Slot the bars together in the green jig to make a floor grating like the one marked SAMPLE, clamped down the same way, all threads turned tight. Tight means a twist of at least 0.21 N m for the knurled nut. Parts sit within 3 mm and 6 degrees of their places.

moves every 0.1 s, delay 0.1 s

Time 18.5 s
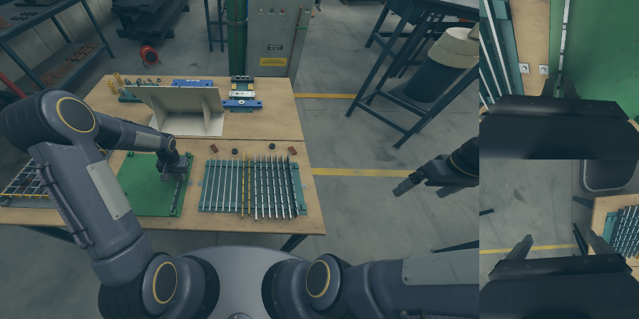C553 R624618311500600500400500502110e579533252 L435669353500600500400500502017e423549305

L526471495
L538482493
L547492492
L550498491500500500500
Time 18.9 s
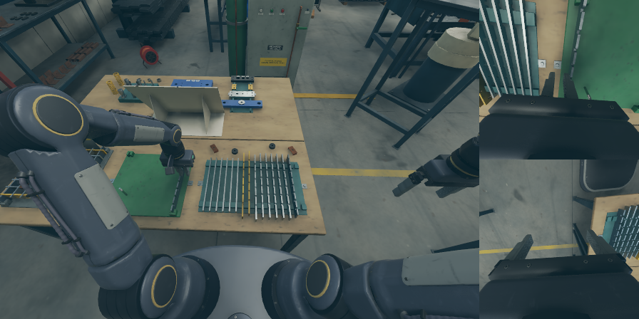C553 R624618311500600500400500502110e579533252 L448660352500600500400500502017e430544302

L551499491
L551500490
L550500491
L550499491
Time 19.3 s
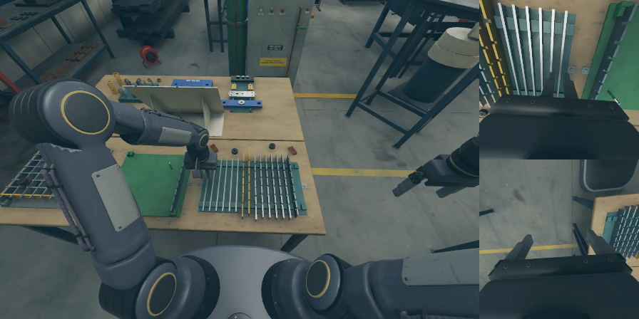C553 R624618311500600500400500502110e579533252 L470660348500600500400500502017e441544305

L551499491
L551499491
L550500491
L549500491
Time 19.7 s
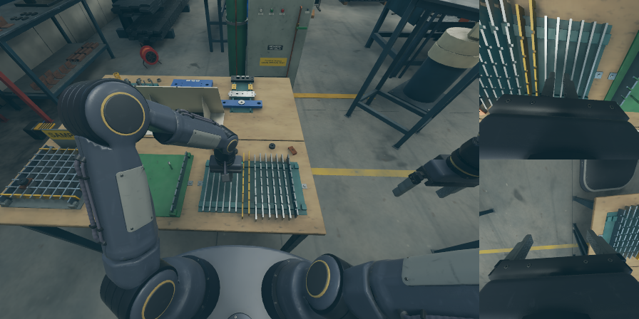C553 R624618311500600500400500502110e579533252 L492660345500600500400500502017e454545307

L551499491
L551499491
L550500491
L549500491
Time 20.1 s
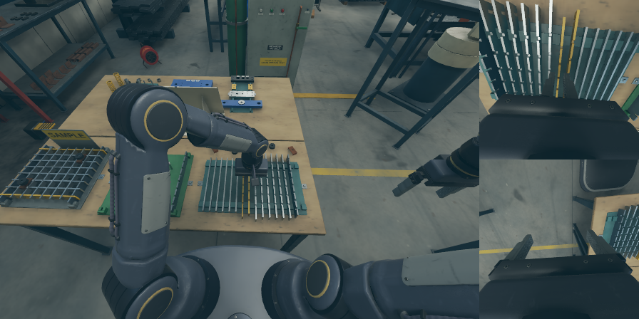C553 R623618311500600500400500502110e579533252 L514660342500600500400500502017e469549308

L549499491e531513501
L549499491e531515500
L550499491e533516498
L547500491e532517497
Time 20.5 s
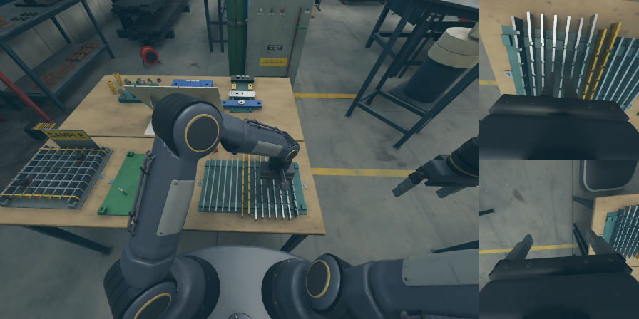C553 R623618311500600500400500502110e579533252 L536659339500600500400500502017e483555308

L541502493e529517498
L530505494e523515499
L521506496e517512499
L510504497e509508500
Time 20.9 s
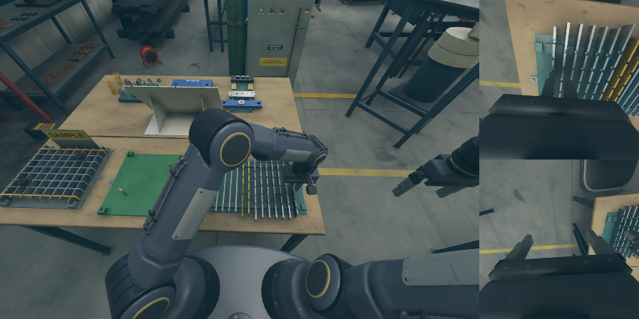C553 R623618311500600500400500502110e579533252 L552661336500600500400500502017e493561307

L503501499
hold
hold
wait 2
L498499499
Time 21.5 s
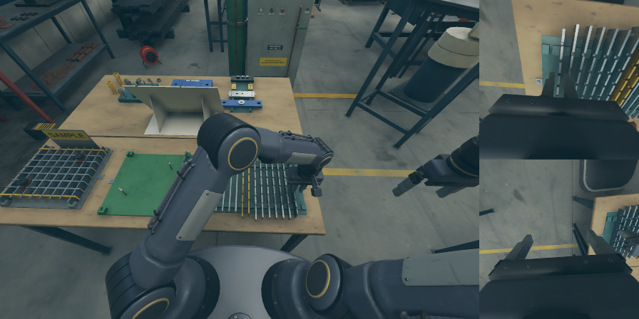C553 R623618311500600500400500502110e579533252 L554662336500600500400500502017e494562307

hold
hold
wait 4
L499505510
L499512522
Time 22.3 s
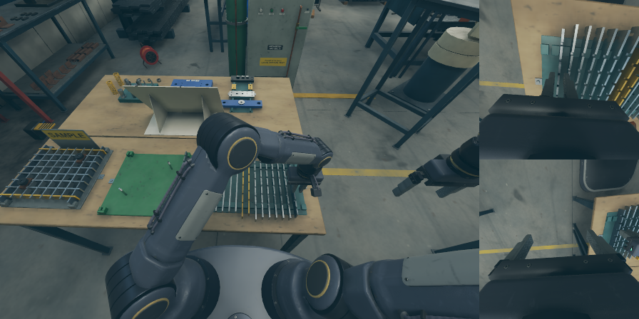C553 R623618311500600500400500502110e579533252 L554662336500600500400500502017e494562307

L499517529
L500519528
L500518521501500500500
L500515513501500500483
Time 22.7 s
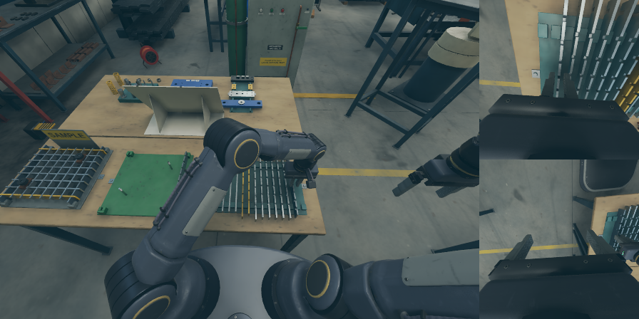C553 R623618311500600500400500502110e579533252 L554670348500600500400500502017e496572314

L499508507
L499503502
L499500499
hold
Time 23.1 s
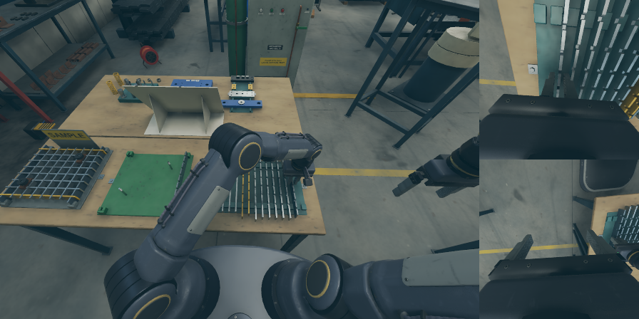C553 R623618311500600500400500502110e579533252 L554673351500600500400500502010e497575315

hold
hold
hold
L499486499
L498471499
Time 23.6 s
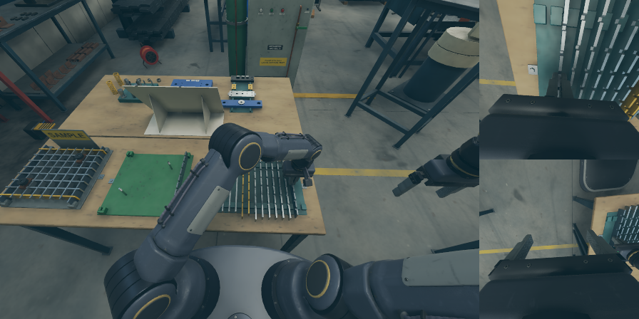C553 R623618311500600500400500502110e579533252 L554672351500600500400500502005e496574314

L494457500
L485455500
L468466501
L453482501
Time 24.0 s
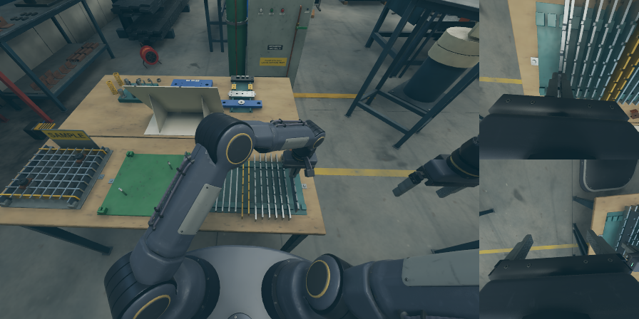C553 R623618311500600500400500502110e579533252 L550657351500600501400500502005e492566312

L446493501
L445496501
L445498501501500500500
L443498501e462484498
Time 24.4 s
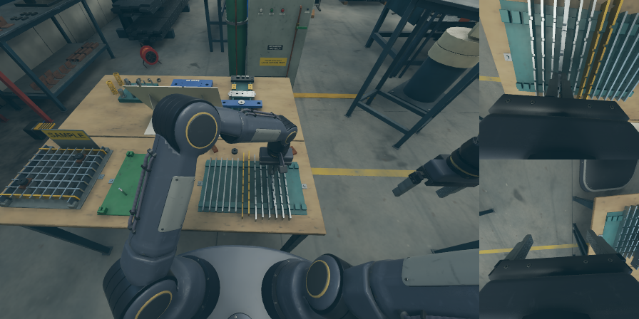C553 R623618311500600500400500502110e579533252 L527654351500600501400500502005e476554311

L443498501e462487498
L445498501e465489496
L445498501e466489494
L445498501e466491492
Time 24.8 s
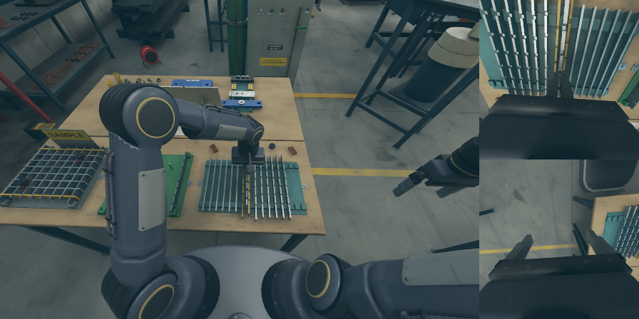C553 R623618311500600500400500502110e579533252 L503655352501600501400500502005e460548309

L444498501501500501500e467492491
L444498501
L443498501
L445498501
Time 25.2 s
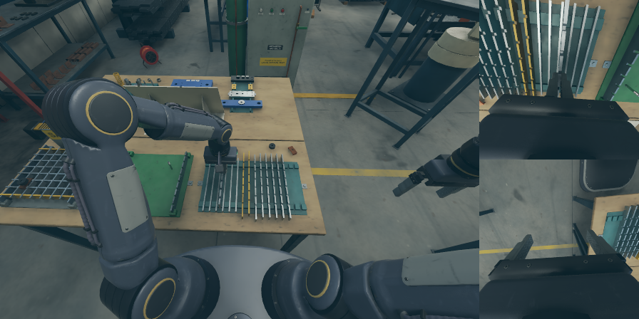C553 R624618311500600500400500502110e579533252 L479654353500600502400500502005e445544305

L444498501
L444498500
L444498501501499500500
L444498501
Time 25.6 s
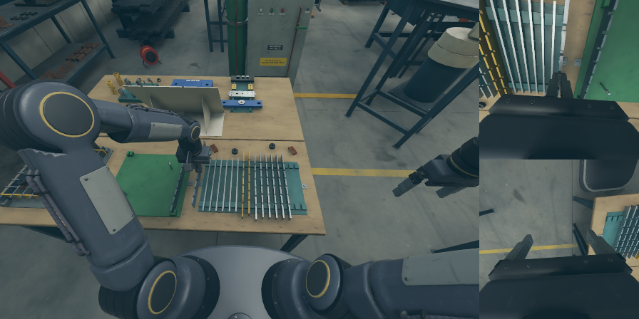C553 R624618311500600500400500502110e579533252 L453654353500600503400500502005e430542299

L446498501
L445498501
L445498501
L443498501501500500500
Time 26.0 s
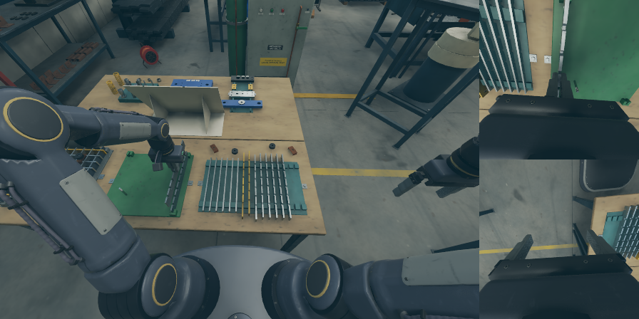C553 R624618311500600500400500502110e579533252 L429654354500600503400500502005e421543294

L444498501
L446498501
L445499501
L445499501
